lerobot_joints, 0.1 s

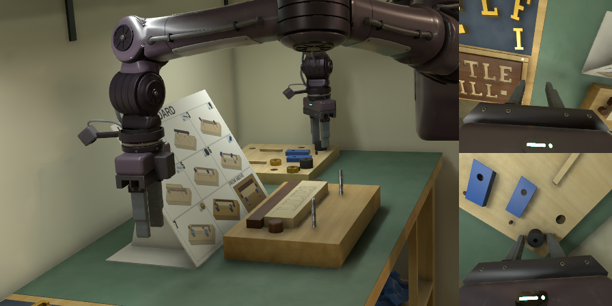R joints 112 72 -132 68 -72 14 -132, 444 -586 53, 0 0 -100, 61 -79 0, 47. L joints 119 57 -126 82 -81 16 111, 516 418 146, 0 0 -100, 0 -100 0, 42. Torso joints 749. Base. Camera 31 1461 514, 31 -92 -22, -95 -30 -6
{"right_j1.pos": 111.9, "right_j2.pos": 72.2, "right_j3.pos": -132.5, "right_j4.pos": 68.1, "right_j5.pos": -72.0, "right_j6.pos": 13.9, "right_j7.pos": -132.1, "right_grip.pos": 42, "left_j1.pos": 118.7, "left_j2.pos": 57.4, "left_j3.pos": -125.8, "left_j4.pos": 81.5, "left_j5.pos": -81.3, "left_j6.pos": 16.4, "left_j7.pos": 110.7, "left_grip.pos": 38, "t1.pos": 749.3, "forward.pos": 0.0, "left.pos": 0.0, "turn_left.pos": 0.0}

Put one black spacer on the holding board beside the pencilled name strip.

{"right_j1.pos": 111.8, "right_j2.pos": 72.1, "right_j3.pos": -132.5, "right_j4.pos": 68.0, "right_j5.pos": -72.0, "right_j6.pos": 14.0, "right_j7.pos": -132.1, "right_grip.pos": 6, "left_j1.pos": 118.7, "left_j2.pos": 57.4, "left_j3.pos": -125.8, "left_j4.pos": 81.5, "left_j5.pos": -81.3, "left_j6.pos": 16.4, "left_j7.pos": 110.7, "left_grip.pos": 38, "t1.pos": 749.3, "forward.pos": 0.0, "left.pos": 0.0, "turn_left.pos": 0.0}
